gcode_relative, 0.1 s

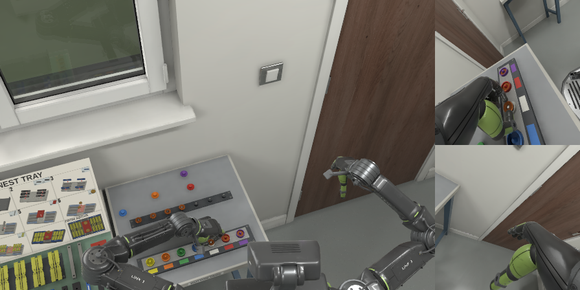R 452 -280 1039, 0 0 -100, 100 0 0, 96, tips 15 -12 123, 21 106 124, 4 106 125, -13 107 122, -28 104 102. L 369 161 819, -1 0 -100, -43 90 1, 10, tips 18 -29 107, 18 -63 108, 6 -44 67, -10 -42 59, -22 -41 54. Base. Camera -444 207 2406, 62 -5 -78, -8 -100 0

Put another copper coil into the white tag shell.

T2 G91 G1 X0.0 Y0.0 Z0.0 A0.0 B-0.2 C-0.3 S6.4
T2 M100 (thumb) -1.0 0.0 0.6
